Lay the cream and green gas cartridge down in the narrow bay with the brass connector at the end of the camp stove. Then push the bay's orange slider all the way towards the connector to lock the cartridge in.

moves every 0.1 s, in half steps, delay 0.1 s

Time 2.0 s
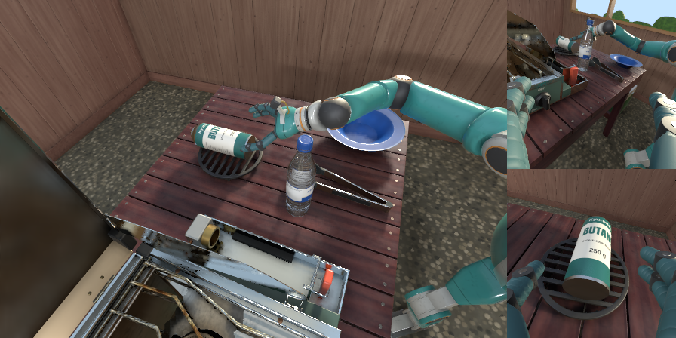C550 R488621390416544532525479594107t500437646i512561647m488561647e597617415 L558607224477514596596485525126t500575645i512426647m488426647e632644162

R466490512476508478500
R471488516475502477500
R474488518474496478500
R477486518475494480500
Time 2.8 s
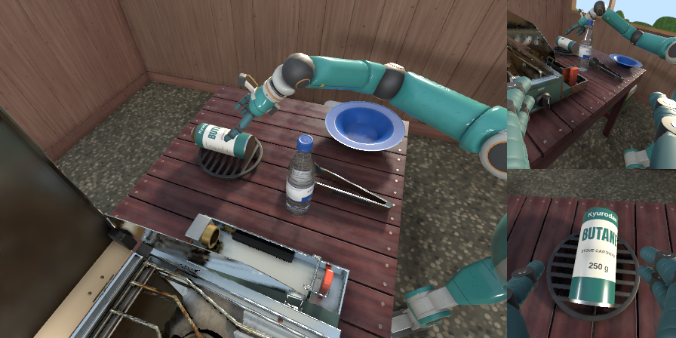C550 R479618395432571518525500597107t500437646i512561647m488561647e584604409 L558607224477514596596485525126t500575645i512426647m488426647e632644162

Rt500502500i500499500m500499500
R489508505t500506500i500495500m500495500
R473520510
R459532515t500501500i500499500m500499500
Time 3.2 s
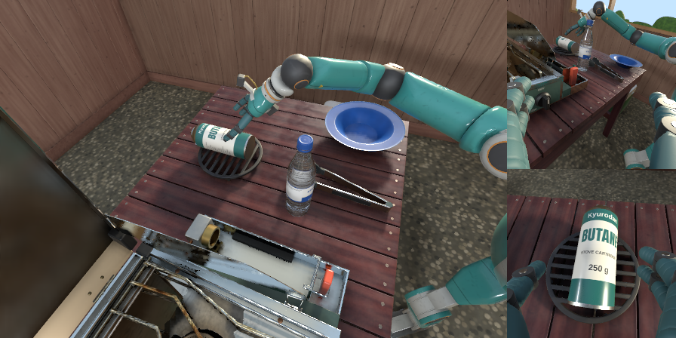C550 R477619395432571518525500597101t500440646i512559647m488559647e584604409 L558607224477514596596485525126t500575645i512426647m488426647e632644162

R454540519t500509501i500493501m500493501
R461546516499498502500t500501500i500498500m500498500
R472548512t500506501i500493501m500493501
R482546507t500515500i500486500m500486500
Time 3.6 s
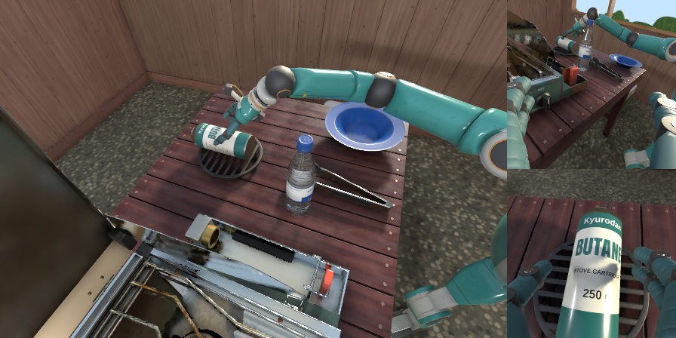C550 R469629399431571517524500597092t500445646i512554647m488554647e579608406 L558607224477514596596485525126t500575645i512426647m488426647e632644162

R488538503t500498500i500502500m500502500
R493526502t500494499
R498510503
Ri500504499m500504499
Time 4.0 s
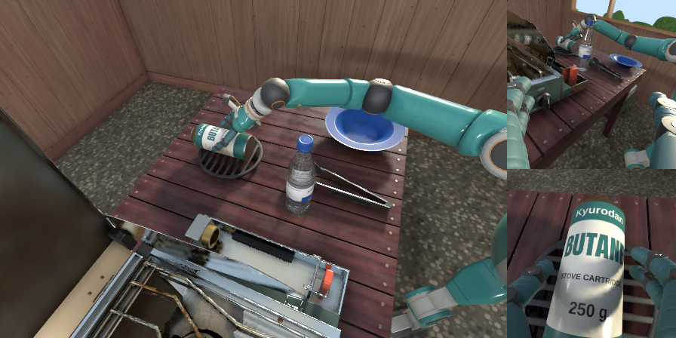C550 R466636400431570517524500597093t500444646i512555647m488555647e578612404 L558607224477514596596485525126t500575645i512426647m488426647e632644162

hold
hold
hold
hold
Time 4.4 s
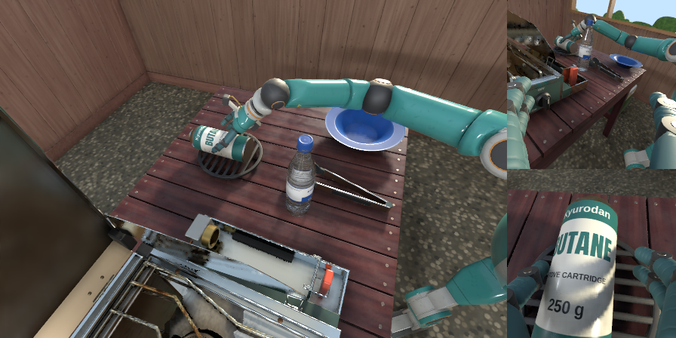C550 R466636400431570517524500597095t500443646i512556647m488556647e578612404 L558607224477514596596485525126t500575645i512426647m488426647e632644162

hold
hold
R498502496t500505500i500496500m500496500
R497504490501502498500t500506500i500495500m500495500
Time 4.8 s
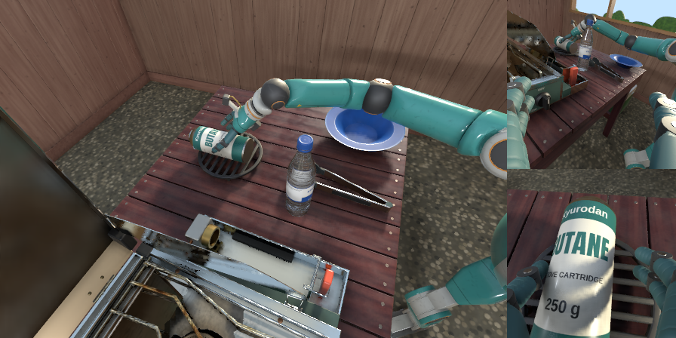C550 R466636400431570517524500597096t500443646i512556646m488556646e578612404 L558607224477514596596485525126t500575645i512426647m488426647e632644162

R495504489i500495500m500495500
R497502490i500495500m500495500
R498500493i500495500m500495500
R498500493t500501500i500495500m500495500
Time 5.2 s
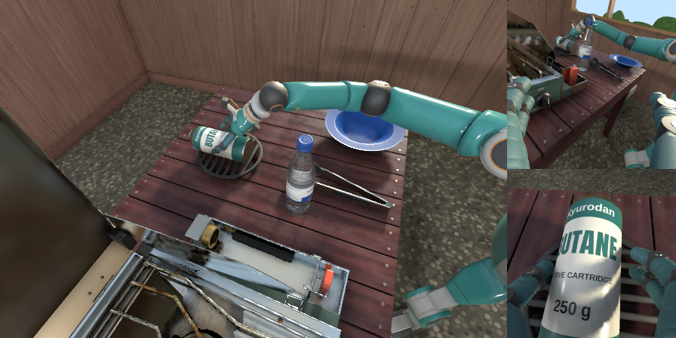C550 R466637398432571518525500597084t500448646i512550646m488550646e577613403 L558607224477514596596485525126t500575645i512426647m488426647e632644162

R496500495t500502500i500495500m500495500
Rt500504500i500495500m500495500
Rt500504500i500495500m500495500
Rt500504500i500495500m500495500
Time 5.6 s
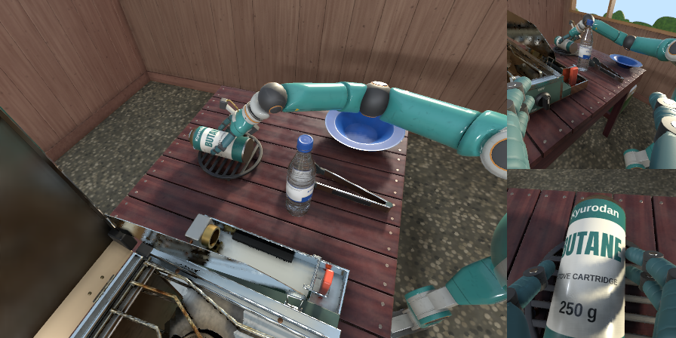C550 R465637397432571518525500597077t500451646i512544646m488545646e576613403 L558607224477514596596485525126t500575645i512426647m488426647e632644162

Rt500504500i500495500m500495500
Ri500495500m500495500
Rt500499500i500495500m500500501
Rt500505500m500496500
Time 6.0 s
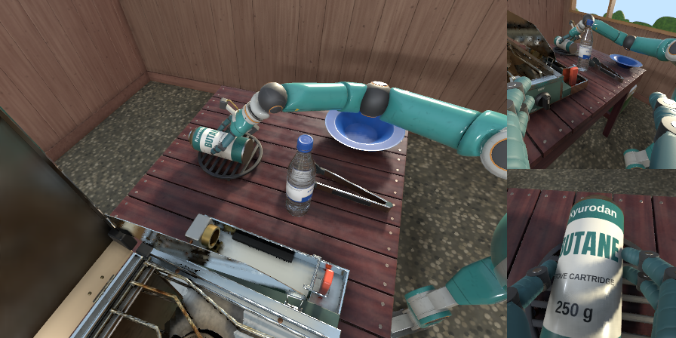C550 R465637397432571518525500597070t500453646i512540646m488542647e576613403 L558607224477514596596485525126t500575645i512426647m488426647e632644162

Rt500519498i500487498m500486498
R500490497t500532494i500479496m500477496e503482502 L500490500e499494502
R500472497499500502500t500534493i500476495m500475495e504456505 L502474501e498480506
R500452500t500534491i500474494m500472494e506438505 L503458500499500502500e499464509
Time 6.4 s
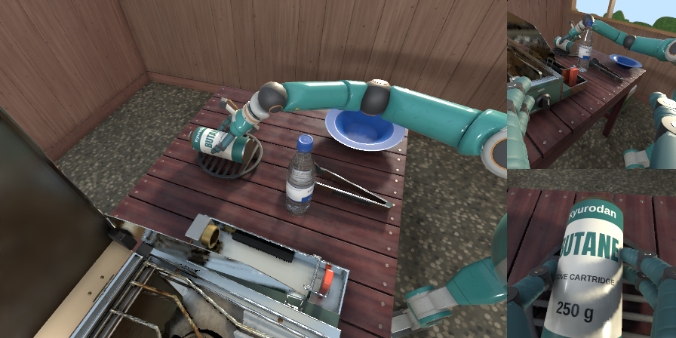C550 R465635397432571518525500597066t500456645i512538646m488541647e576612403 L558606224477514596596485525126t500575645i512426647m488426647e632644162

R502440501t500534492i500474494e506430502 L503448500e499454509
R503432500499500502500e504428501 L503440500499500502500e497448508
R501438498m500471494e504436498 L500444500e500448507
R500450500e502448497 L500454500e504452508
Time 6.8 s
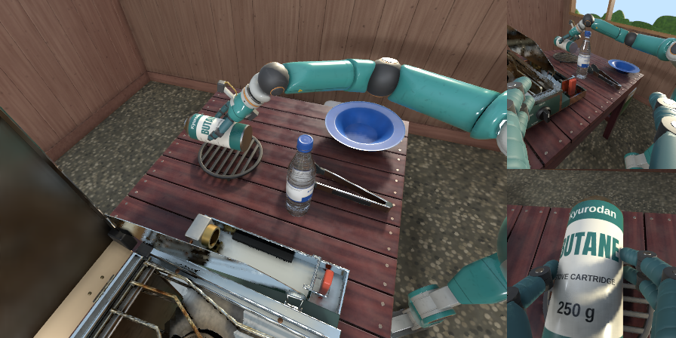C550 R465622397431570517525501597065t500457645i512538646m488541647e577597403 L559593224476514596596487525126t500575645i512426647m488426647e631634164

R501456498e504454495 L502460501502500501500e509454509
R501454498e505454494 L503458500e509452509
R501456498500500503500e505454494 L503460500e509452511
R501460498e506456492 L500464500e509452514
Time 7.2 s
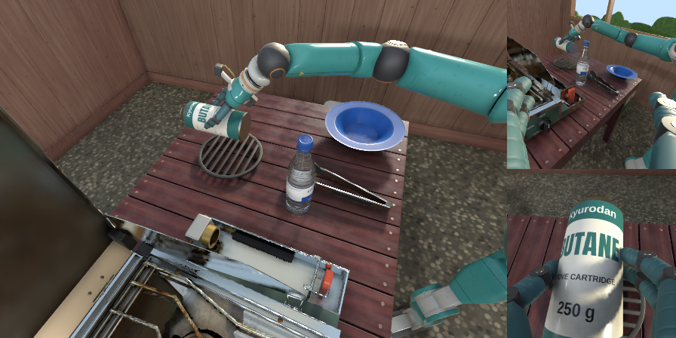C550 R465611397430570517525501597065t500457645i512538646m488541647e578586402 L559583224476513596596487525126t500575645i512426647m488426647e632623165

R500464500e504456488 L500466500e509450514
R500472500501498498500e502458484 L498472499498500499500e513452517
R501492498501498496500e501466478 L497490498501500496500e515460521
R500510497501500496500e497484483 L497506498501500496500
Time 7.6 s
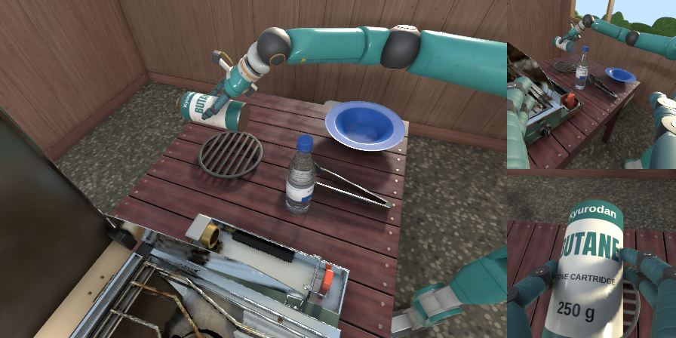C550 R465605397430570517525501597065t500457645i512538646m488541647e579576400 L559576224476514596596487525126t500575645i512426647m488426647e634612169

R500512497e496496492 L496512499
hold
hold
L504494501
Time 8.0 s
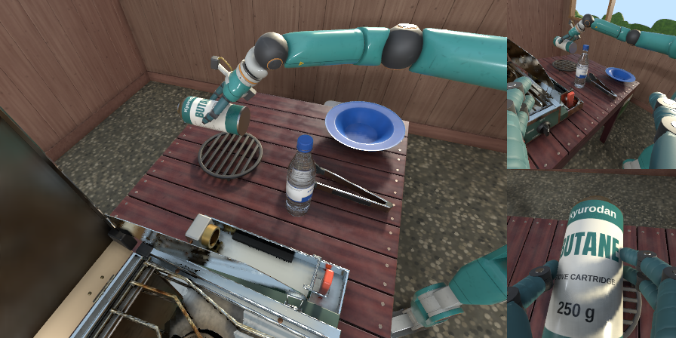C550 R465607397432571518525500597065t500457645i512538646m488541647e578574397 L558578224477514596596485525126t500575645i512426647m488426647e636610171

R504494498500500500500
R503488482
R504480461
R506470435
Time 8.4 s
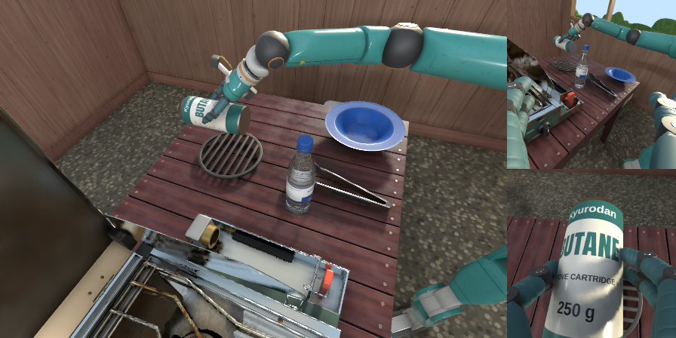C550 R465606394432571518525500597065t500457645i512538646m488541647e578574397 L558578224477514596596485525126t500575645i512426647m488426647e636610171

R507464416
R509462410 L501498498
R508462407
R508460407
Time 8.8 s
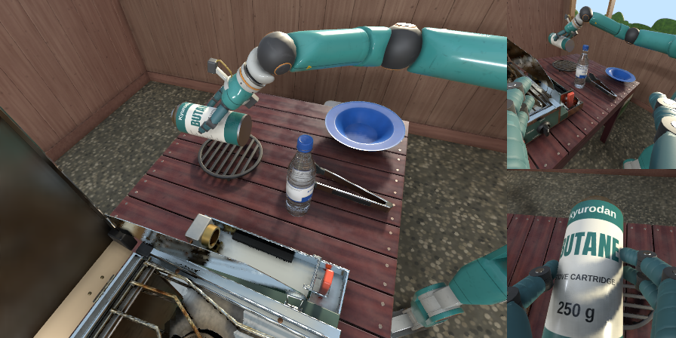C550 R467599376432571518525500597065t500457645i512538646m488541647e575572394 L558578224477514596596485525126t500575645i512426647m488426647e636610171

R510462405500500500500
R518470407
R528482407
R540496411
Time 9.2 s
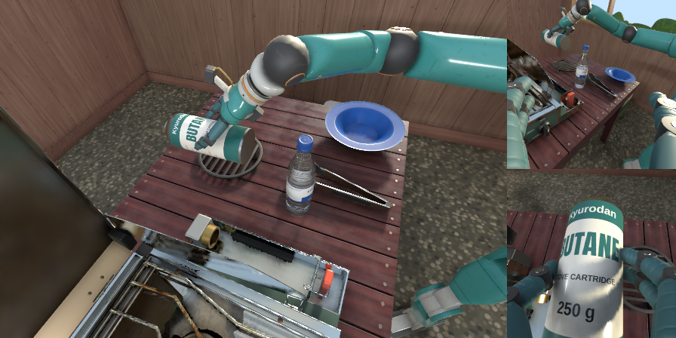C550 R470593353432571518525500597065t500457645i512538646m488541647e568571384 L558578224477514596596485525126t500575645i512426647m488426647e636610170

R550508418
R559522426500502500500
R564530433
R567534435e497530488
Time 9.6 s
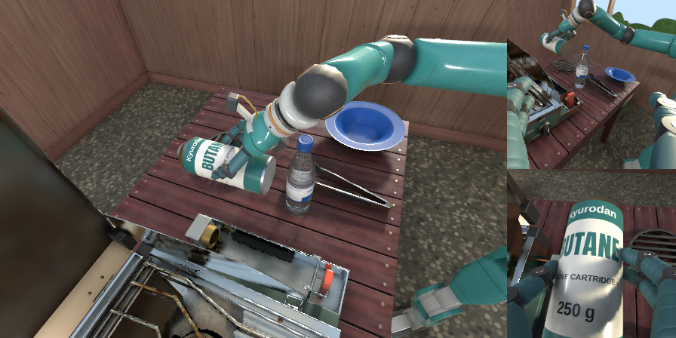C550 R481596338432571519526500597065t500457645i512538646m488541647e567573382 L558578224477514596596485525126t500575645i512426647m488426647e636610170

R566534437
R563534437
R560530442e493514480
R546524457e492498487
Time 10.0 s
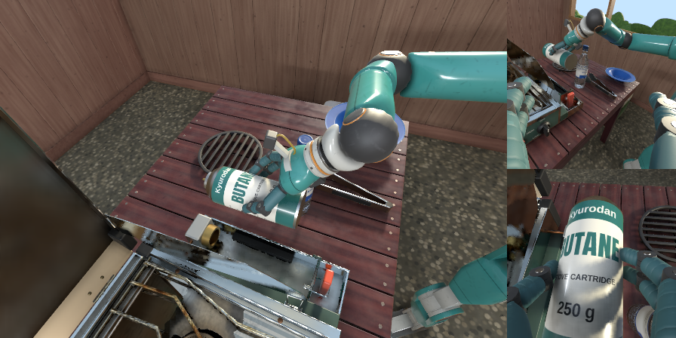C550 R496605322432571519526500596065t500457645i512538646m488541647e566580377 L558578224477514596596485525126t500575645i512426647m488426647e636610170

R531514471e494494491
R515504486
hold
R502500501
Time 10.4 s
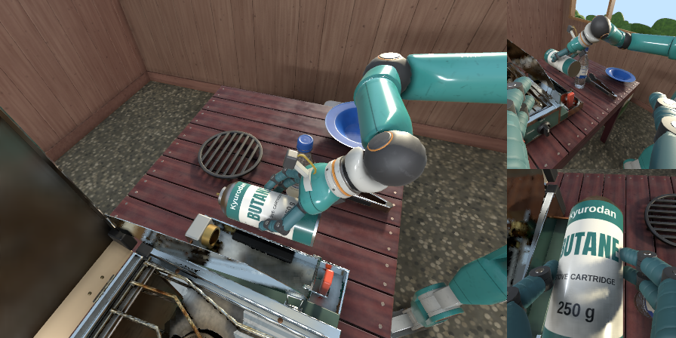C550 R500607318432571519526500597065t500457645i512538646m488541647e565579376 L558577224477514596596485525126t500575645i512426647m488426647e636610170

hold
R500498500
R494508488495500489500
R489524475491502479500
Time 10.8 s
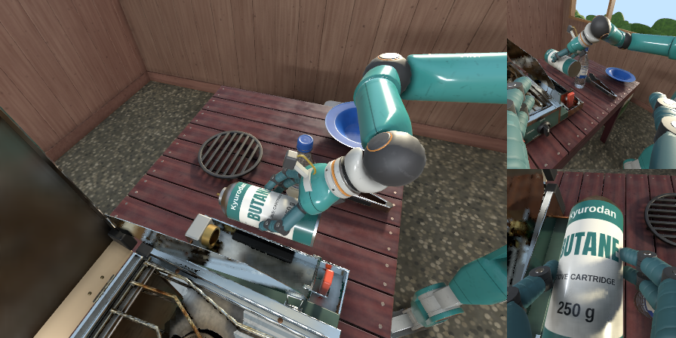C550 R500608318433572518526500597065t500457645i512538646m488541647e565580376 L558578224477514596596485525126t500575645i512426647m488426647e636610170

R485534469489502475500
R485538469487502473500
R488538476491502481500
R490538480497500490500
